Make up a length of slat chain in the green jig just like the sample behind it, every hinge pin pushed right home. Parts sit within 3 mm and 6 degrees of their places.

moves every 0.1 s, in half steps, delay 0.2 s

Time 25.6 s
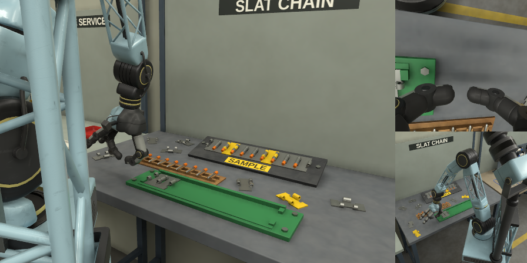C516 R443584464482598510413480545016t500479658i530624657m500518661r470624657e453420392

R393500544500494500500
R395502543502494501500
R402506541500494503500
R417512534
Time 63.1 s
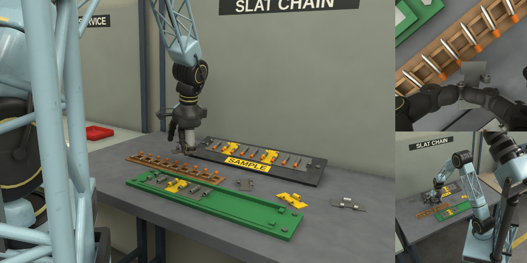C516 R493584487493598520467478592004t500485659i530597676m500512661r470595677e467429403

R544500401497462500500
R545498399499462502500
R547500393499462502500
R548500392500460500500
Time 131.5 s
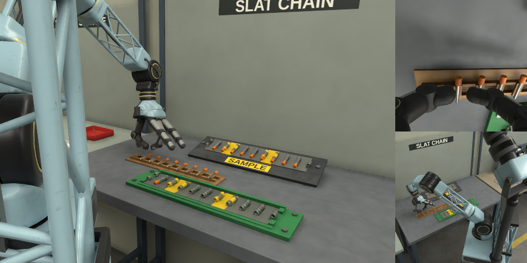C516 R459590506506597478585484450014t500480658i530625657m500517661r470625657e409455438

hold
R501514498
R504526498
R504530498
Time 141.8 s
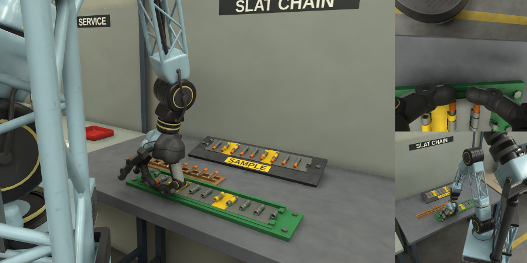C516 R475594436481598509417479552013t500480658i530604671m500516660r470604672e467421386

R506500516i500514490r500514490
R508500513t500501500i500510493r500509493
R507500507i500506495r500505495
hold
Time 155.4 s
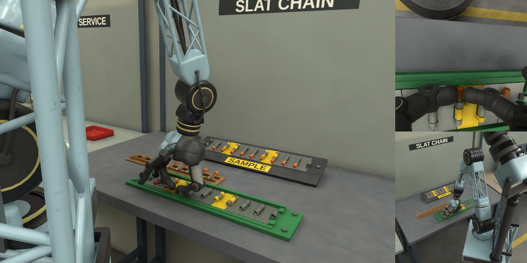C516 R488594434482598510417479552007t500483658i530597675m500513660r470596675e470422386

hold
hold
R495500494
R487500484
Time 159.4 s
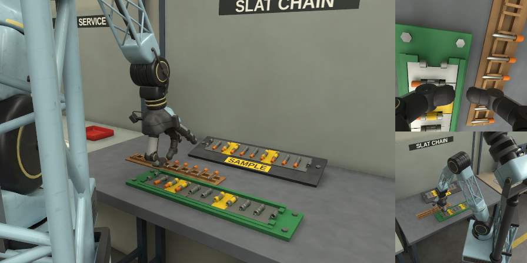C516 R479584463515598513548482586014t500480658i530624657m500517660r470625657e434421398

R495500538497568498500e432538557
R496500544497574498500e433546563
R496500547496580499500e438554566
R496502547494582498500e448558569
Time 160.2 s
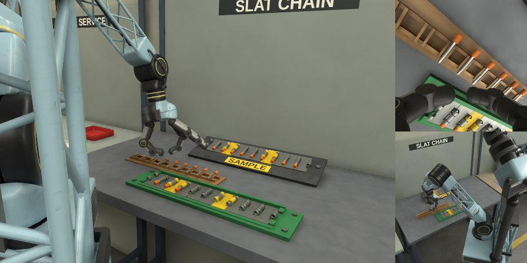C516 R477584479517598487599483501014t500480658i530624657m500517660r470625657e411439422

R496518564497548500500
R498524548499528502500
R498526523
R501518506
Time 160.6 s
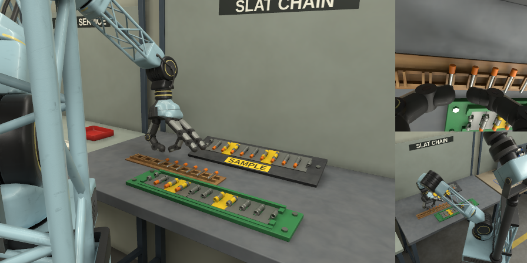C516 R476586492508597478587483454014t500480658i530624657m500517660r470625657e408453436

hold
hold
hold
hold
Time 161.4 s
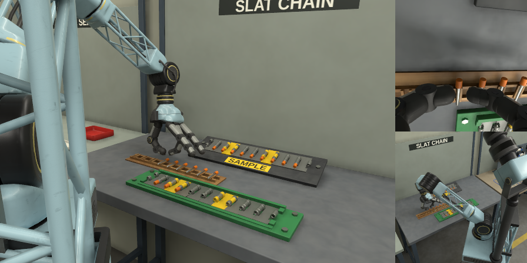C516 R476591495506597478585484450014t500480658i530624657m500517660r470625657e410457439

R500516497
hold
hold
hold
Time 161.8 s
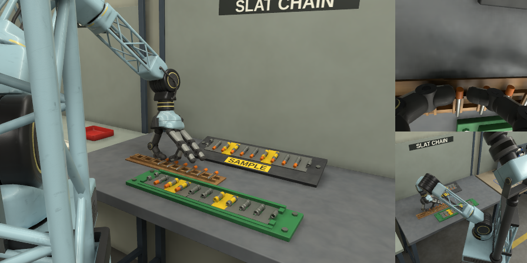C516 R477596494506597478585484450014t500480658i530624657m500517660r470625657e410459442

hold
Rt500503500m500497500
Rt500505500m500495500
Rt500505500m500495500
Rt500504500m500495500
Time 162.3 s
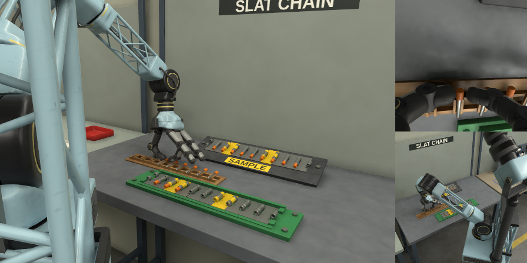C516 R476596494506597478585484450012t500481658i530624657m500516660r470625657e410459441

Rt500499500m500499500
Rt500504497i500497502m500491495r500497503
Rt500510493i500493506m500483488r500493506
Rt500515490i500493506m500476483
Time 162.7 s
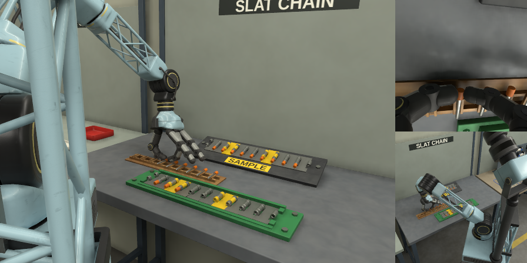C516 R476596494506597478585484450006t500483658i530624657m500513661r470625657e410459441

Ri500492506m500479486r500492506
Rt500514492i500492506m500478487r500492506
Ri500492506r500492506
Ri500492505m500478486r500492505
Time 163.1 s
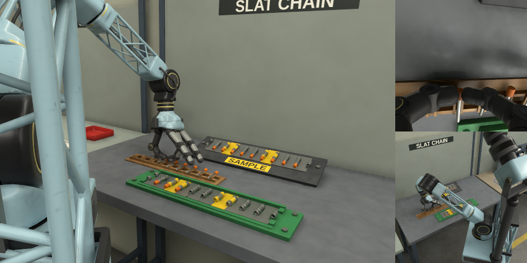C516 R476596494506597478585484450002t500485656i530616664m500510659r470617663e410459441

Ri500492505r500492505
R500490500i500492505m500478485r500492505
R500474500i500492505r500492505
R501458488501496498500i500492504r500492505
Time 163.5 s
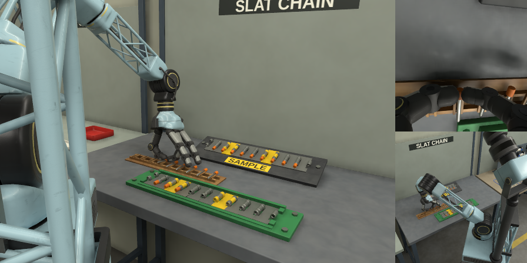C516 R476596494506597478585484450002t500485657i530606670m500510659r470607670e410459441

R506452465501484498500
R509456445501466498500
R512468435501442498500i500496501
R510482434502426497500
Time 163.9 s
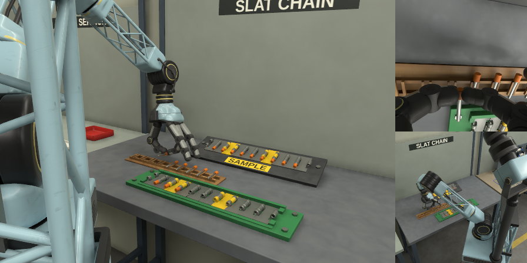C516 R477588490508598480589483457002t500485657i530598675m500510660r470599675e409453436

R509490435504420498500
R509496440504420498500
R509498443504420498500
R509500443504422501500
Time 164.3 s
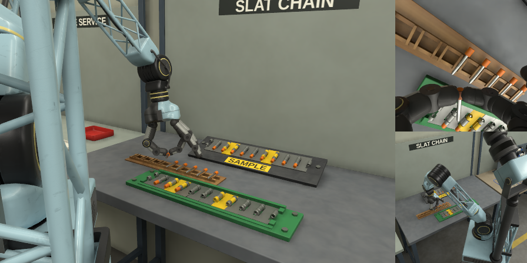C516 R480584476518598490598483508002t500485657i530594676m500510660r470598675e412438422

R508498444504424501500
R510498448504430501500
R507498456503440502500
R508500461500448503500
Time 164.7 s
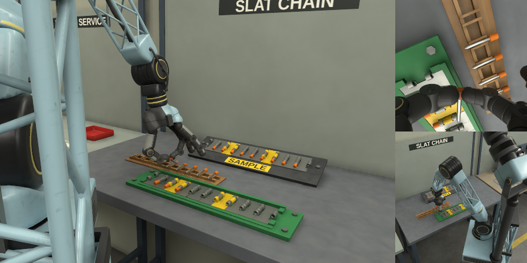C516 R482584465520598505578481560002t500485657i530594676m500510660r470598675e423426407

R508500464500450503500e545480461
R506500465500452503500e537484465
R506498467503454502500e537486465
R508500469503456502500e539488466
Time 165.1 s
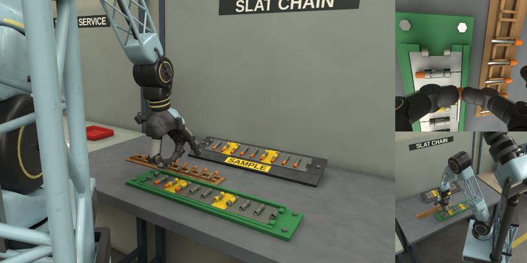C516 R483584457515598513549481585002t500485657i530594676m500510660r470598675e435420396

R509500467500456503500e539490469
R508500469500456503500e538492471
R508500469500456503500e534494473
R508500469500456503500e529496476
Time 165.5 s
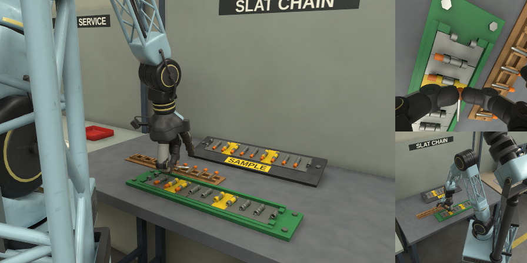C516 R485584450508598518519481596002t500485657i530594676m500510660r470598675e443418389

R506500467500454503500e527496480
R506500467499452504500e530498479
R508500469499452504500
R510500465499448504500
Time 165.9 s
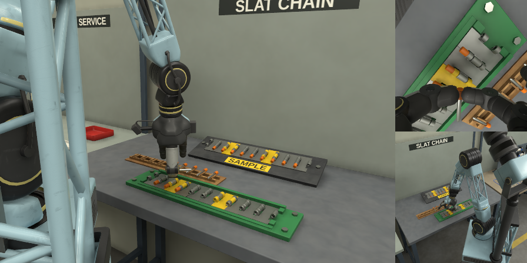C516 R486584443500598520487480597002t500485657i530594676m500510660r470598675e449416384

R510502458498438503500
R512504449498430503500
R514510439498424503500
R513516433498430503500
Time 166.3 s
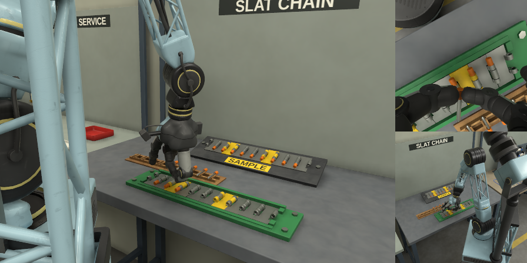C516 R488584435490598517448480583002t500485657i530594676m500510660r470598675e456416380

R512528438498450503500
R509538453499472502500
R504538473499488502500
R501530491
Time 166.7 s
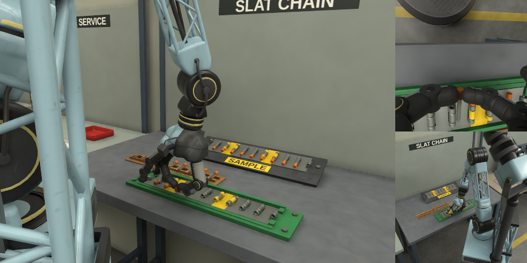C516 R490589422481598510418479554002t500485657i530594676m500510660r470598675e464418378

hold
R500504500
hold
hold
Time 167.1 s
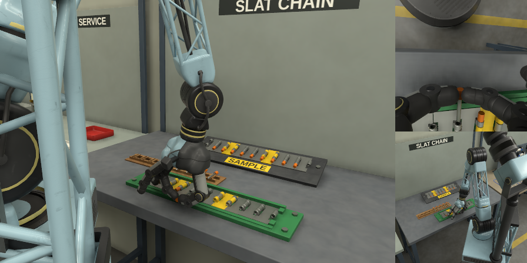C516 R491594420480598509417479551002t500485657i530594676m500510660r470598675e471420380

R502502504498502499500
R503502507497502500500
R504502508
R504500508
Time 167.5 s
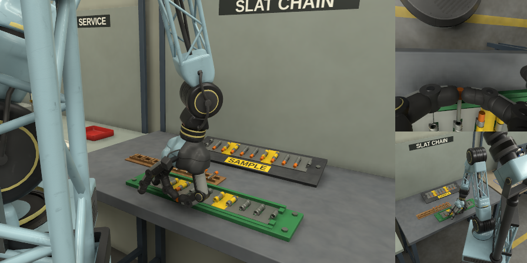C516 R491594420481598508417479552002t500485657i530594676m500510660r470598675e470421381

hold
hold
hold
R504500505
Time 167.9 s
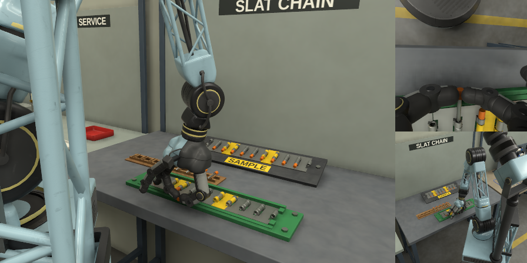C516 R491594422480598508417479552002t500485657i530594676m500510660r470598675e471421382

R506500509
R510500514
R512500518
R514500522
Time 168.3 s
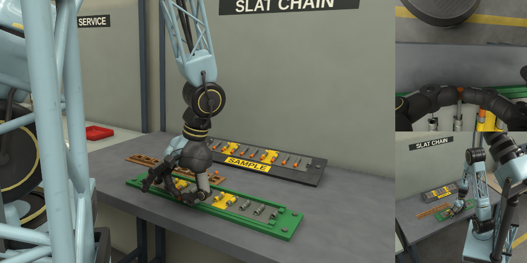C516 R492594423480598508417479552002t500485657i530594676m500510660r470598675e471421383

R515500523
R513500519
R510498514
R504498508
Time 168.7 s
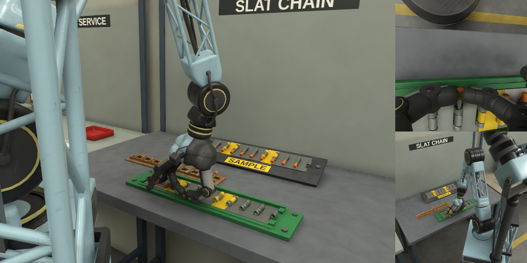C516 R495594427480598508417479552002t500485657i530594676m500510660r470598675e472423385

hold
hold
Rt500507496m500488493
Rt500501500m500499500
Rt500499500m500501500
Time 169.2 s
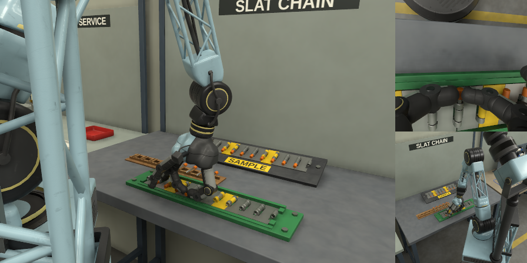C516 R496594429480598508417479552002t500485657i530594676m500510660r470598675e473423386

hold
Rt500499499
Rt500498500i500502499m500502500r500502499
Rt500496500i500504498m500504500r500503498
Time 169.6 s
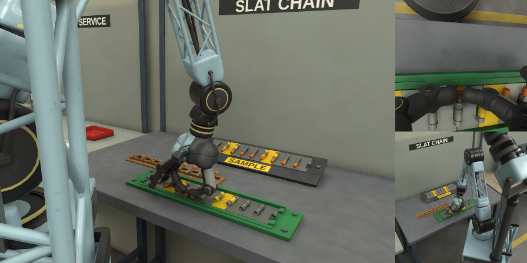C516 R496594429480598508417479552004t500484657i530594676m500511660r470598675e473423386

Rt500497500i500511495m500505500r500510494
Rt500499500i500519490r500515491
Ri500517490r500516489
Ri500516490r500514490
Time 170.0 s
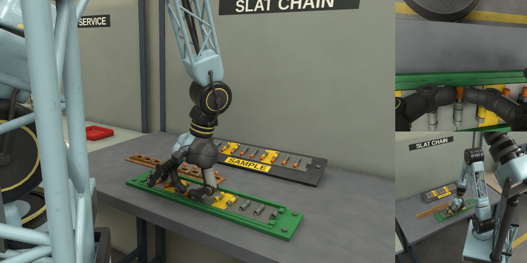C516 R496594429480598508417479552011t500481657i530601673m500515660r470604672e473423386

Ri500513491r500506495
R495500494t500500501i500509493r500506495
R487500484i500505495r500505495
R481500482r500506495
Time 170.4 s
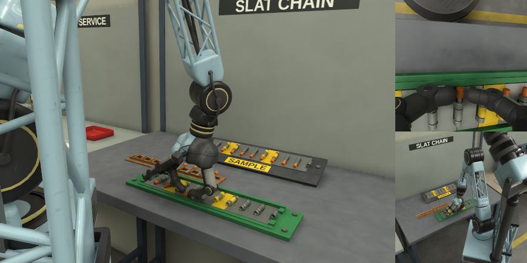C516 R496594429480598508417479552012t500482657i530620661m500516660r470618663e473423386

R477500488
R477500498
R481498506
R489498512
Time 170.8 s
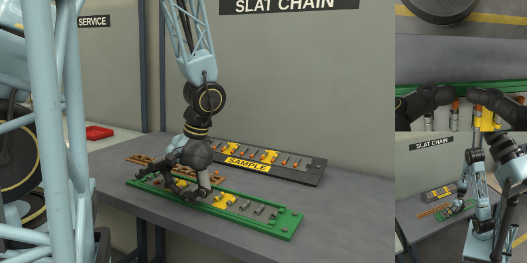C516 R492594426481598508417479552012t500481658i530624657m500516660r470625657e471422384

R500498517
R507500517
R508500513
R505500506
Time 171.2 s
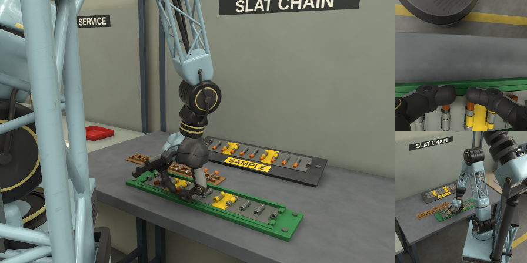C516 R490594429481598508417479552012t500481658i530624657m500516660r470625657e470422385

R502500504
hold
hold
hold
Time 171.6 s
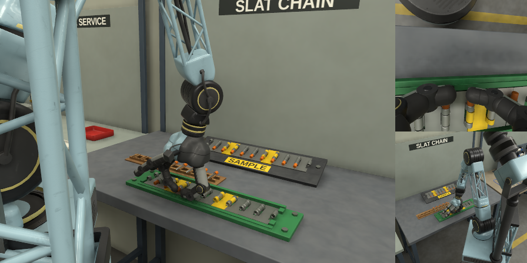C516 R491594430480598508417479552012t500481658i530624657m500516660r470625657e470422386

R500498497t500499500m500501500
R498492496t500498500
R497476498
R497464508500502500500t500499500
R497462532501520498500
